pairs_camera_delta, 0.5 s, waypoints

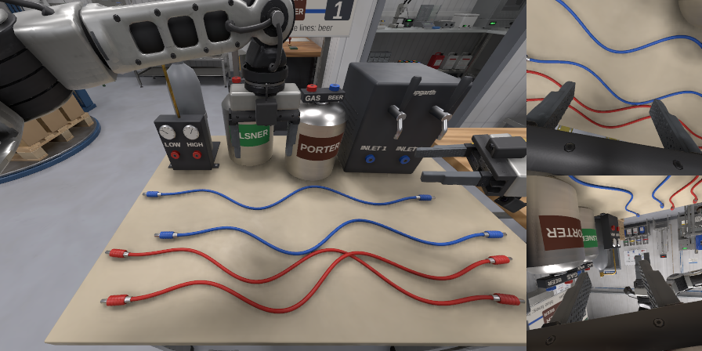R 318 -23 373, -89 -2 46, -34 70 -63, 60. L 1 -52 388, -1 73 68, 100 -4 7, 93. Base. Head 1 42. Camera 445, 0 -75 -67

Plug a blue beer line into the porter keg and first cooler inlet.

R: position x=+52 y=+69 z=+59 rotation rx=+1.5 ry=+8.8 rz=-18.4 grip=-28 | L: position x=-73 y=+8 z=+34 rotation rx=+3.3 ry=-16.3 rz=-9.9 grip=-21 | base forward=+0 left=+0 turn_left=+0.0 | head pan=-0.1 tilt=+0.0
